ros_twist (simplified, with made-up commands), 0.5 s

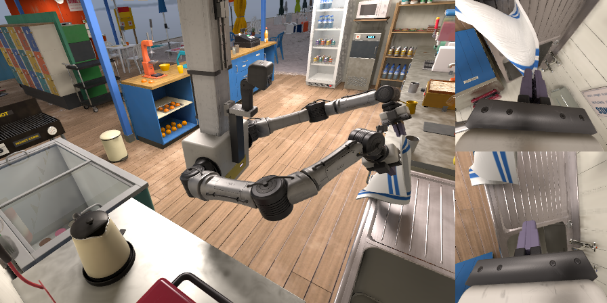R 678 10 1202, 54 45 -71, 82 -7 57, 0. L 707 302 1198, 45 -52 -72, 82 -7 57, 4. Base. Camera 574 -806 1712, -46 71 -53, 86 51 -7

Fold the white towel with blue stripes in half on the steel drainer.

right_twist: {linear: {x: 0.000, y: 0.000, z: 0.000}, angular: {x: 0.00, y: 0.00, z: 0.00}}
right_gripper: {position: 0.000}
left_twist: {linear: {x: 0.000, y: 0.000, z: 0.000}, angular: {x: 0.00, y: 0.00, z: 0.00}}
left_gripper: {position: 0.001}
cmd_vel: {linear: {x: 0.000, y: 0.000}, angular: {z: 0.000}}
